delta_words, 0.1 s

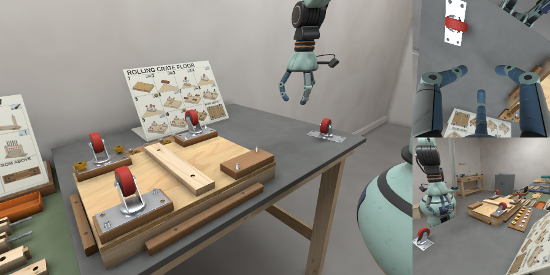R 304 193 774, -1 100 -1, -85 -2 -53, 59, tips 0 -37 146, 33 19 146, -32 19 147. Base. Camera 352, -2 39 92, 100 5 0

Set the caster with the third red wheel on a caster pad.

R right 57 down 18 away 9 ccw 14 open 1t500500500i500500500m499500500 B500500500
